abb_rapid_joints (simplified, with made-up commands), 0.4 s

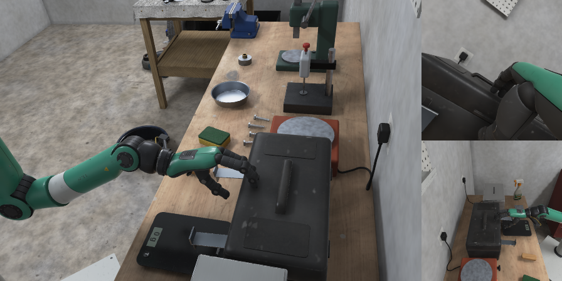R joints 32 -4 121 -21 -40 19, 575 -351 159, 47 -48 -74, 52 -53 67, 81, tips 22 10 153, 29 110 154, 5 112 155. Camera 263 -901 832, 33 70 -64, 86 -50 -10
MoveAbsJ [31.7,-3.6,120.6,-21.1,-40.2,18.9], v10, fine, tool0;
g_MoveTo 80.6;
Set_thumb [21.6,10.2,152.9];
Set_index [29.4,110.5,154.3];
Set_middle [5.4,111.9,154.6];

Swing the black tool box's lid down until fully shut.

MoveAbsJ [31.8,-2.1,123.3,-18.6,-45.7,16.2], v50, fine, tool0;
g_MoveTo 101.5;
Set_thumb [21.6,-5.4,153.1];
Set_index [29.4,121.3,154.9];
Set_middle [6.3,119.7,154.4];
